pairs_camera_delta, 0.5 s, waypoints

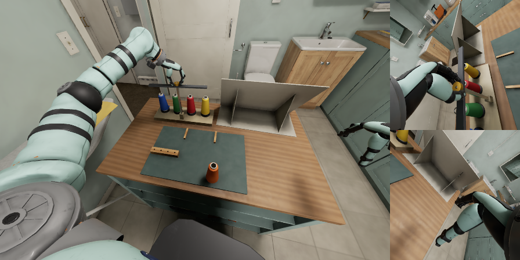R 440 48 364, 5 66 75, 21 -74 64, 81, tips 13 -10 103, 18 89 104, 3 90 105. L -86 -221 614, 4 67 75, -92 32 -23, 22, tips 14 -22 104, 20 -55 105, 5 -58 105. Base. Camera 558, -5 -67 -74

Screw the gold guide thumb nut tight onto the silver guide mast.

R: position x=+0 y=+0 z=+0 thumb thumb_x=+0 thumb_y=+0 thumb_z=+0 | L: position x=+0 y=+0 z=+0 rotation rx=-3.2 ry=-39.5 rz=-44.5 grip=+9 thumb thumb_x=-1 thumb_y=+4 thumb_z=+0 index index_x=+0 index_y=-6 index_z=+0 middle middle_x=+0 middle_y=-3 middle_z=+0 | base forward=+0 left=+0 turn_left=+0.0
